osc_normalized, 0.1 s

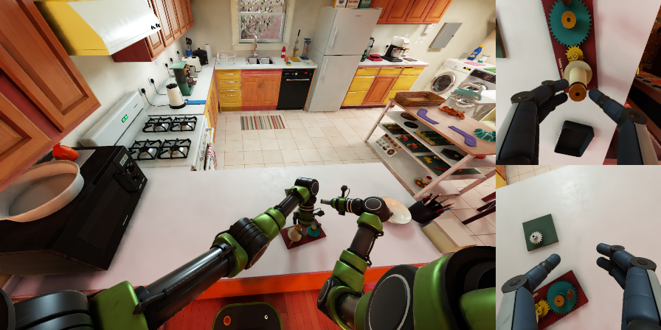R 548 -449 1070, 56 -11 -82, -21 -98 -2, 54, tips 0 -36 146, 12 35 147, -12 35 147. L 446 -262 1040, 0 -1 -100, -100 1 0, 30, tips 0 24 145, 12 -23 146, -12 -23 147. Base. Camera 131 6 1808, 69 -5 -72, -6 -100 1

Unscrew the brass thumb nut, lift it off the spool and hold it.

[0.000, 0.000, 0.000, 0.000, 0.000, 0.000, 0.13, 0.000, 0.000, 0.000, 0.000, 0.000, 0.000, 0.000, 0.000, 0.000, 0.000, 0.000, 0.000, 0.000, 0.000, 0.000, 0.50, 0.000, 0.011, 0.000, 0.000, 0.000, 0.000, 0.000, 0.000, 0.000, 0.000, 0.000, 0.000]
